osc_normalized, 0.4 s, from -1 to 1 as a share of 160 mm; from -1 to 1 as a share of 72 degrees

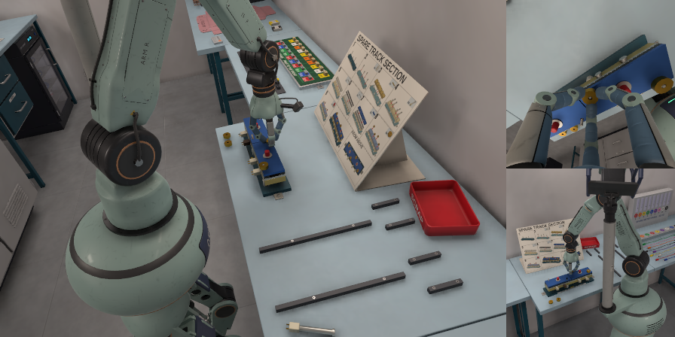R 321 209 90, 0 -1 -100, -90 -44 0, 18, tips 0 -18 146, 14 9 146, -14 10 146. Base. Camera 179 -620 677, 7 77 -63, 97 -20 -13

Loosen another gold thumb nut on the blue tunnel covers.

[-0.001, 0.002, 0.001, 0.000, 0.000, -0.184, 0.76, 0.000, -0.098, 0.044, 0.106, 0.084, 0.069, -0.110, 0.073, 0.067, 0.000, 0.000, 0.000]
